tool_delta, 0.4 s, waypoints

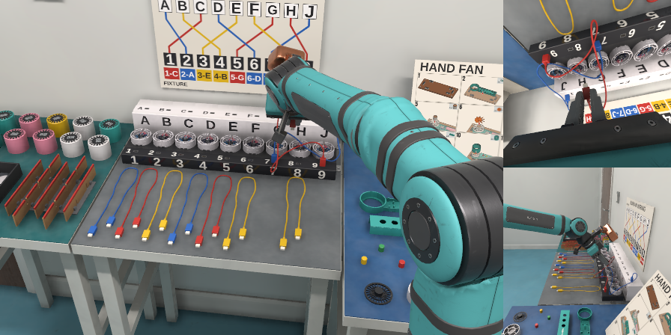R 96 659 1082, 9 76 64, -99 0 14, 13. Base. Camera 1607, 0 59 81, 100 0 0

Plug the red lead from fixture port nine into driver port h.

R448483562500464499487 B500500500
